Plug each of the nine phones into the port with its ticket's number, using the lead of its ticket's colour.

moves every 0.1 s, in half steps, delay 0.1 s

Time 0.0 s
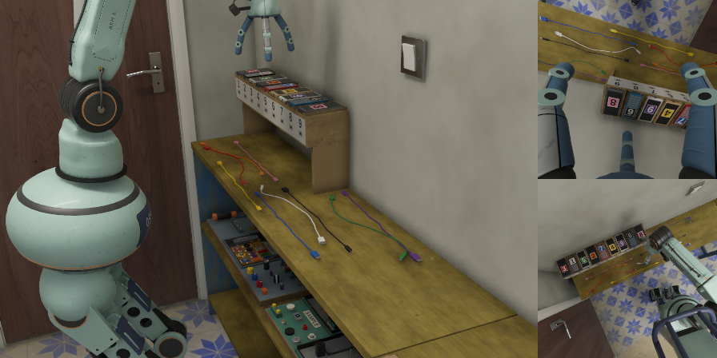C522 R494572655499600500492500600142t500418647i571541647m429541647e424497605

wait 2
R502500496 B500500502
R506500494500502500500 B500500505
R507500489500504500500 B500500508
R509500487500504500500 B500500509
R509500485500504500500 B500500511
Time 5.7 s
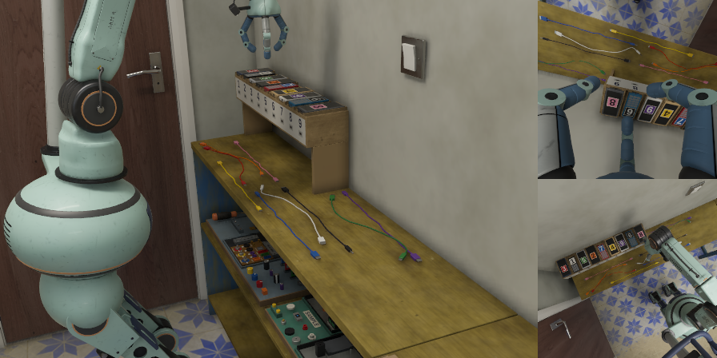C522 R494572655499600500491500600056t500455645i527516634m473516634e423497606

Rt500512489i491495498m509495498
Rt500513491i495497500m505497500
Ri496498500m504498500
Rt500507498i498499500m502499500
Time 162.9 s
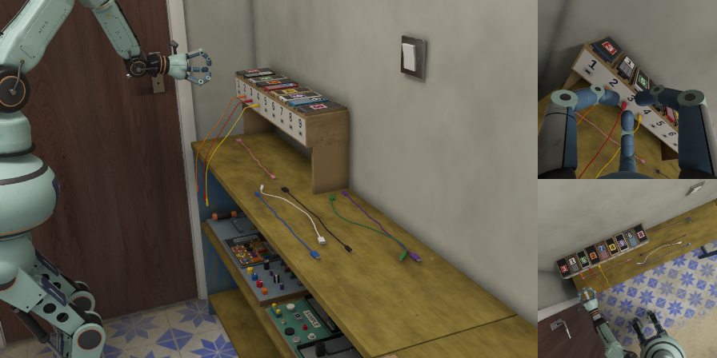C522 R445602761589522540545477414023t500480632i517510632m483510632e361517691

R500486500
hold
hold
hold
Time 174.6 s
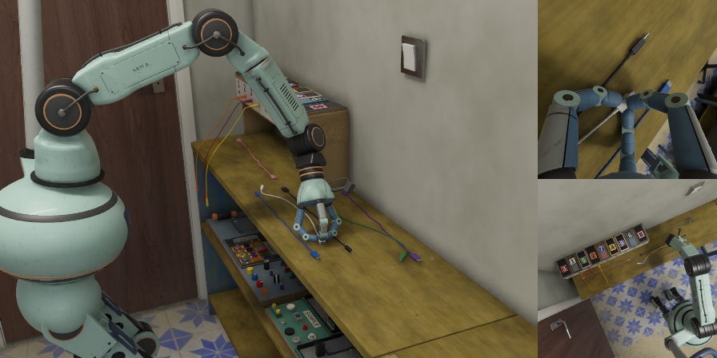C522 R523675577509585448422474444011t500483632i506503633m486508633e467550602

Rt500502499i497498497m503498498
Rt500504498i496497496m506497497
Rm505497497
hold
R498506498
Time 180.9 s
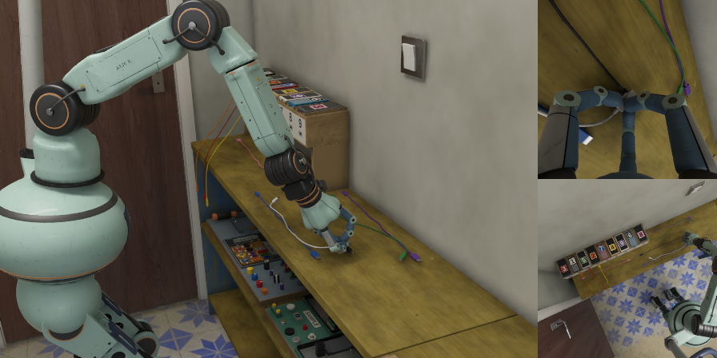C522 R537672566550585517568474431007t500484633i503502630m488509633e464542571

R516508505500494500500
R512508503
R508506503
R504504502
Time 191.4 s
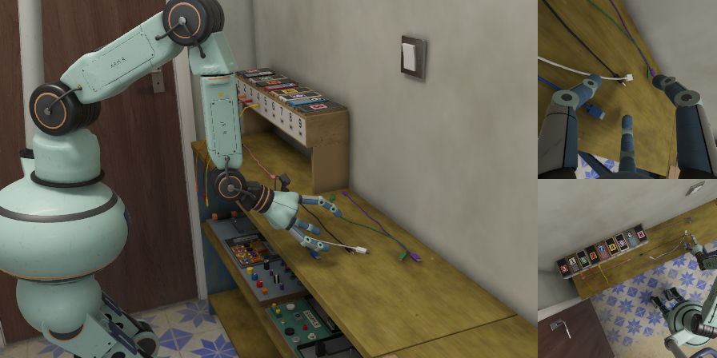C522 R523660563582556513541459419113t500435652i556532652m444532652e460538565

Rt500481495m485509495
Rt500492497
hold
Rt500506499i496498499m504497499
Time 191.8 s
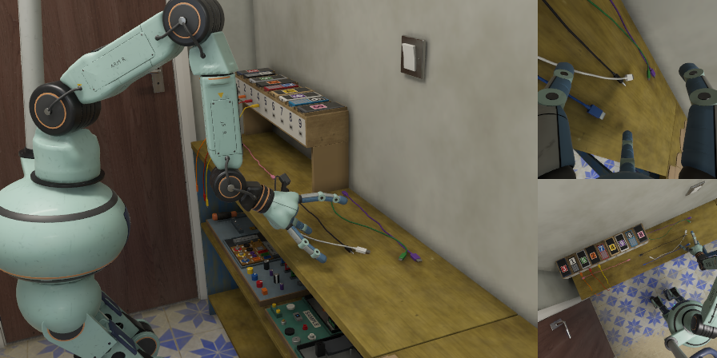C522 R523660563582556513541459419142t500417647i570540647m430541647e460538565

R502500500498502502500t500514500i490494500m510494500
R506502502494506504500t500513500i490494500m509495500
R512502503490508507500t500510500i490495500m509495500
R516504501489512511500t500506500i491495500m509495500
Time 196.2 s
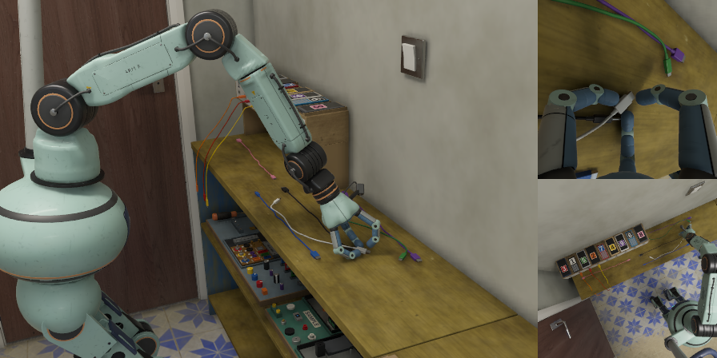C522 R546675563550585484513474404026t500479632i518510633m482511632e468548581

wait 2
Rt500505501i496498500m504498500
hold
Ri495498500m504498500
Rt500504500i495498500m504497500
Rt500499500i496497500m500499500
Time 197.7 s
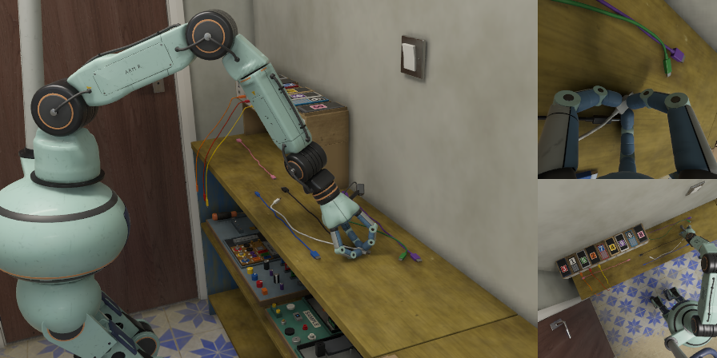C522 R547675563550585483513473404011t500484633i507504633m486509632e468549581

R500504500
Ri499499499
Rm504496497
Ri500500501
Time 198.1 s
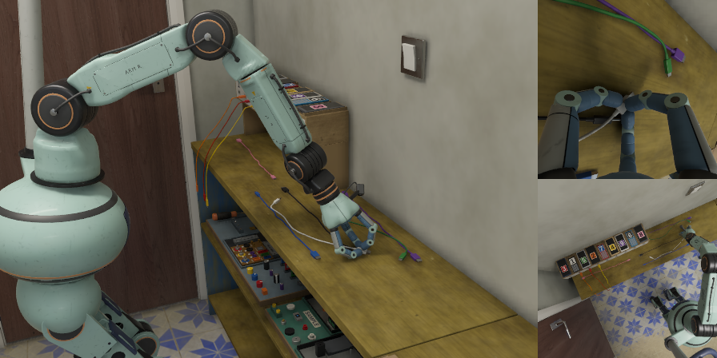C522 R547675563550585483513473404009t500484632i505503630m486509632e468549581

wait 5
R500502500
R500498500
R500490500m504495496
R502484500t500503498i501501501m504495497
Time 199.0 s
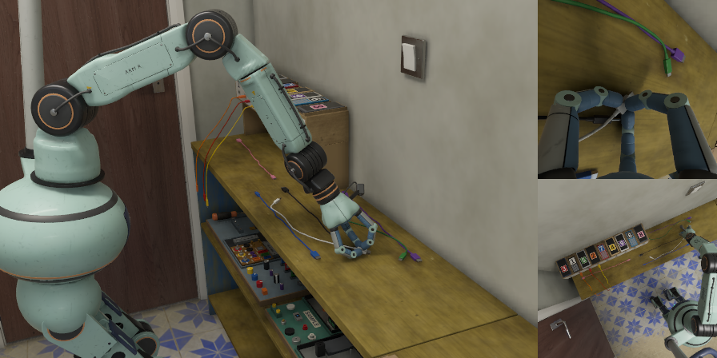C522 R547674563550585483513473404009t500484632i505503631m486509632e467548581

R506480498i501501501m503496497
R510482497498502498500
R514486495498504498500t500502498m502496498
R516492495498506500500
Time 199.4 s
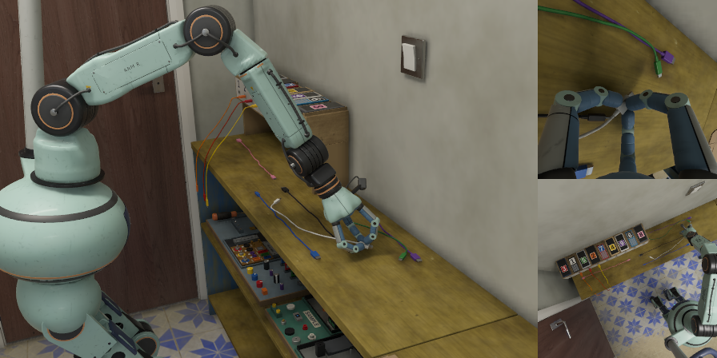C522 R549671562551584482511472405010t500484632i506503632m486509632e467546581

R518496495498506500500t500502499i499499499m502497498
R520500495498506500500
R522498495498506498500
R522498495498506500500
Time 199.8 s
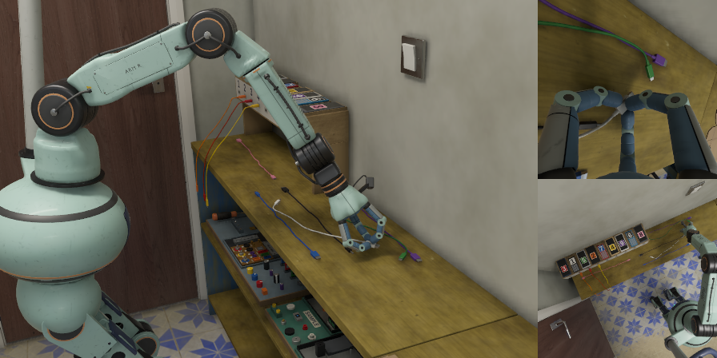C522 R553670561550584478507471405010t500484632i505503631m486509632e468548582

R520500495
R520500493500504500500
R522498493502506500500
R520500495504506502500
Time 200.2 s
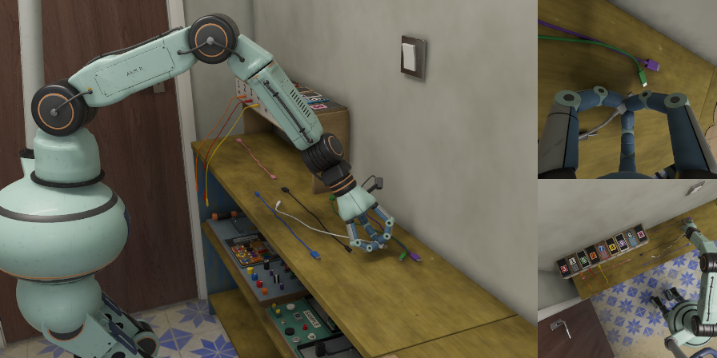C522 R557670559549584477504471404010t500484632i505503631m486509632e469551581

R516500495
R514500495502502500500
R510498497502502500500
R506500500502502500500
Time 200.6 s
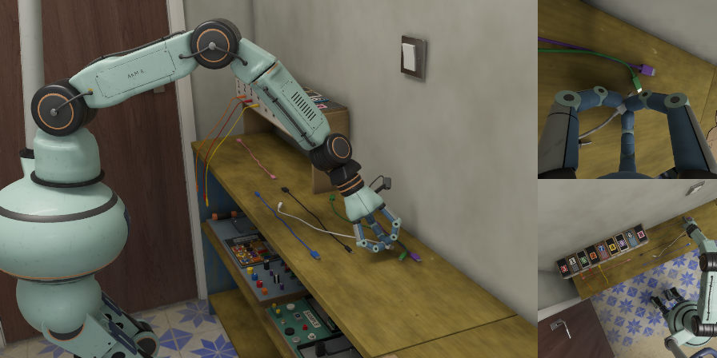C522 R560670558548585477502473404010t500484632i505503631m486509632e470554581

hold
hold
hold
R506500496
R514502493
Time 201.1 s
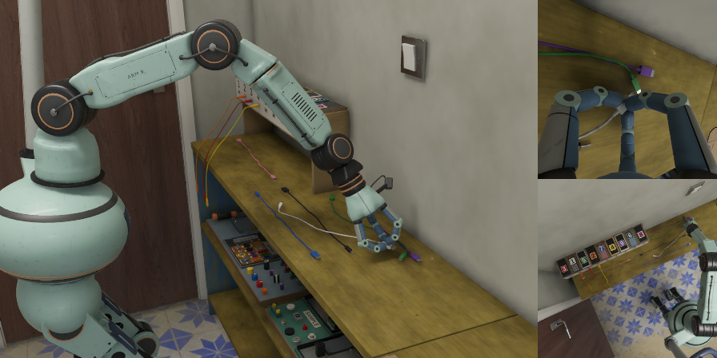C522 R560670558548585477501473404010t500484632i505503631m486509632e470554580

R521504489
R527506486
R529508486
R527510486
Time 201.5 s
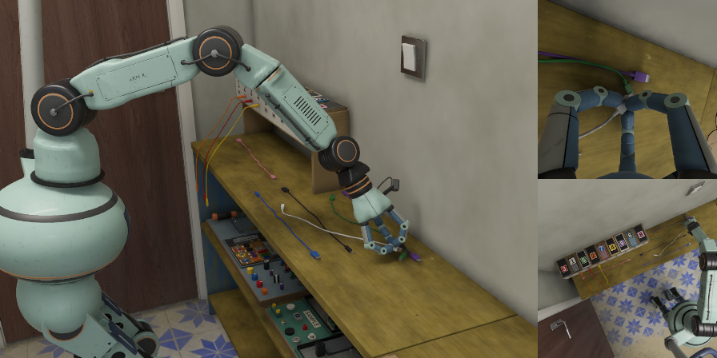C522 R565671556548585477501474404010t500484632i505503631m486509632e471560579

R521508489
R516508493
R510506495
R506504496
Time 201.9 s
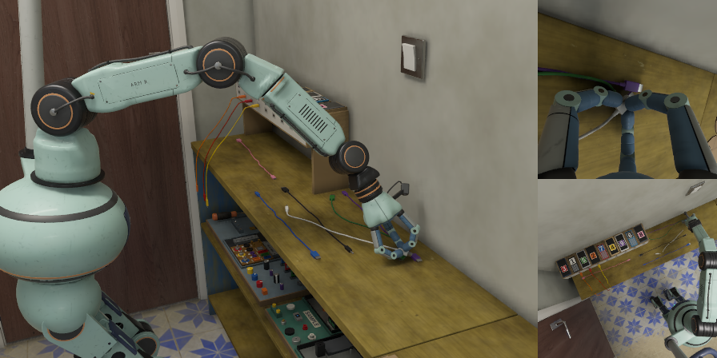C522 R569673554548585477501474404009t500484632i505503631m486509632e472564577

hold
Ri501501500
hold
Ri500500499m502497499
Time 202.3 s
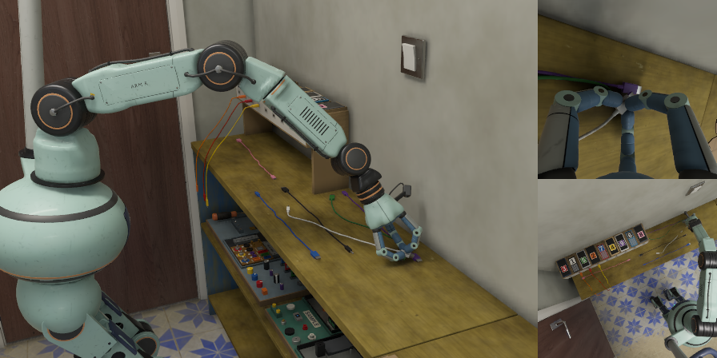C522 R570673553548585477501474404010t500484632i505503631m486509632e473565577

hold
hold
hold
hold
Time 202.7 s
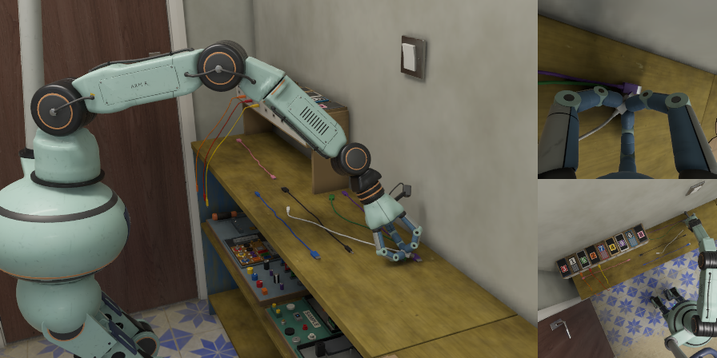C522 R570673553548585477501474404010t500484632i505503630m486509633e473565577

Rt500501499m501498499
Rt500500499m501500500
Rt500498500i502501500m498501500
Rt500496500i504502500m496502500
Rt500492501i512507501m493504500
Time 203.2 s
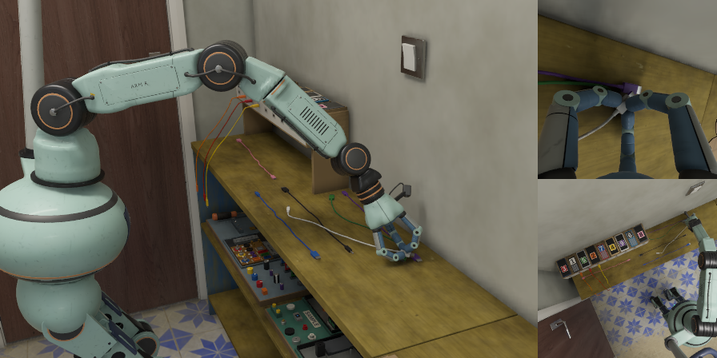C522 R570673553548585477501474404013t500482632i507504630m484510633e473565577

Rt500496500i511507502m496502500
Ri509505502
Rm500499500
hold
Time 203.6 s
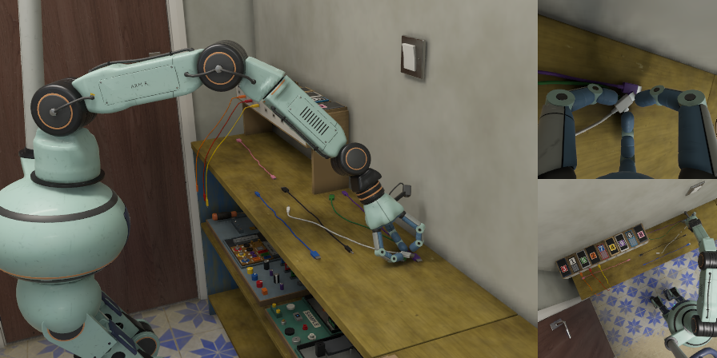C522 R570673553548585477501474404028t500478632i518510632m480511633e473565577

Ri501501501
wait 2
R500498502
R498494502
R496486502
R494474502
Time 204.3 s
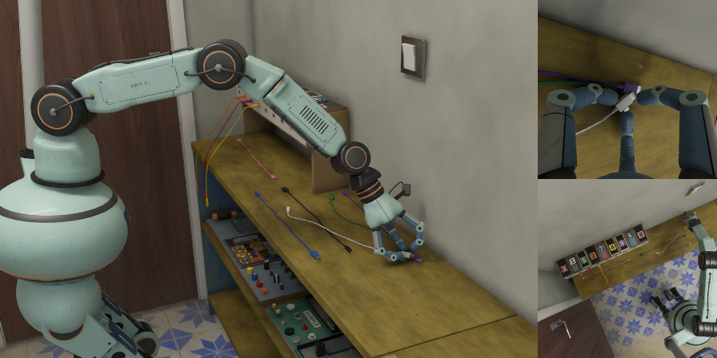C522 R569672554548585477501473404028t500478632i518511633m480511633e472563578

R492464503
R488458505
R490460505
R494468502
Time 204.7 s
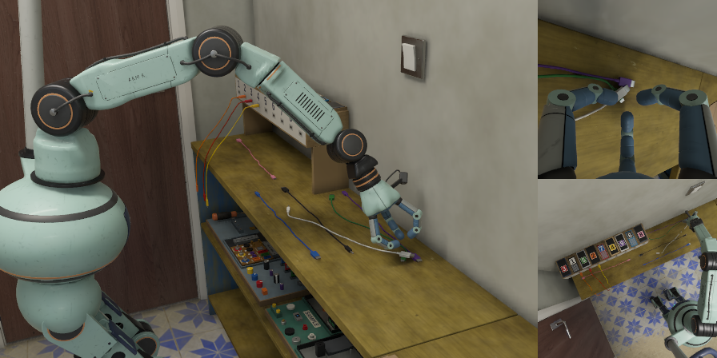C522 R567663555548585477501473404028t500478632i518511633m481511633e470555578

R496482502
R498492500
R500498500
hold
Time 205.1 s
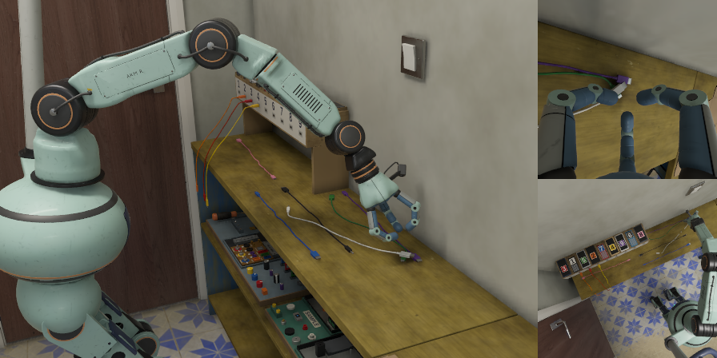C522 R567661555548585477501474404028t500478632i518511633m481511633e469553579

hold
Rt500498502i503501502m498501502
Rt500486511i513507511m488508511
Rt500464516i532518516m469518516
Rt500450511i544526511m456526511
Rt500461503i538522502m462522502
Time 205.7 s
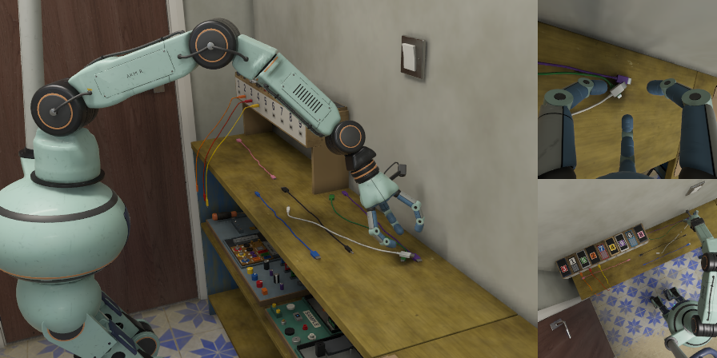C522 R567661555548585477501474404097t500443649i548528649m451528649e469553579

Rt500475498
hold
hold
hold
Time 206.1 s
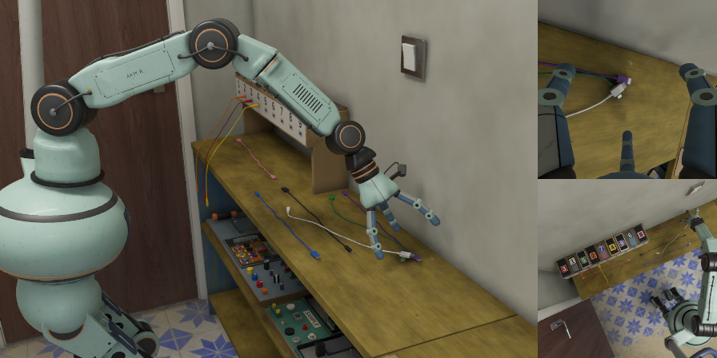C522 R567661555548585477501474404142t500418647i570541646m430541647e469553579

Rt500513500i489494500m510494500
R498500500498502500500t500513500
R498500502496502500500t500510499i490494500m510494500
R496500504494502500500t500506499i491494499m509495499
R494500502494504502500t500505500i490494500m510494500
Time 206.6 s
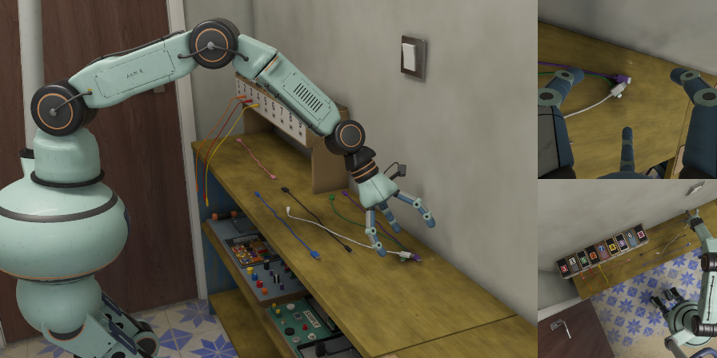C522 R567661555548584475500472404120t500431647i558534647m441534647e469553580

R492500503492504503500t500506500i490494500m510494500
R492502505490504501500t500506500i489494500m511494500
R490502505490504499500t500508500i489494500m510494500
R490500505490504499500t500508500i489494500m510494500
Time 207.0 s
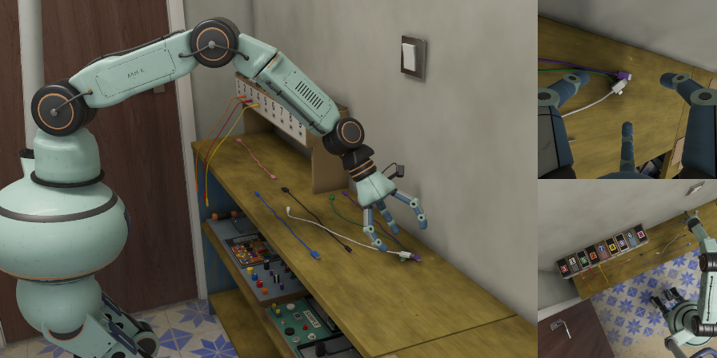C522 R565661556546583469498466406095t500439647i545526647m454527647e469552582

R492500503490504499500t500509500i490494500m510494500
R492502503490504497500t500509500i490494500m510494500
R492502505492504497500t500509500i490494500m510494500
R492500505492504497500t500511500i490494500m511494500
